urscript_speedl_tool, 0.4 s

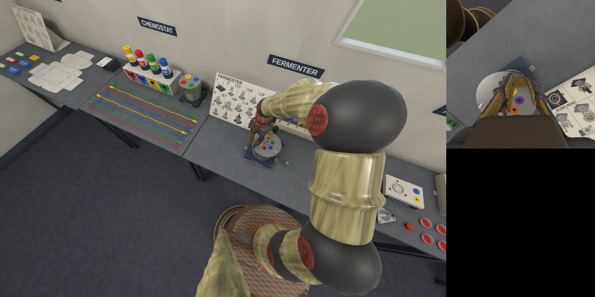R 181 765 419, 0 100 -1, -54 1 84, 32. Base. Camera 1722, 0 90 44, 100 0 0

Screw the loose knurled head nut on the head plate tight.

speedl(in_tool([0.001, 0.000, -0.002, 0.01, 0.01, -1.79]), a=5)
rq_move(215)
set_base([0.000, 0.000, 0.000])
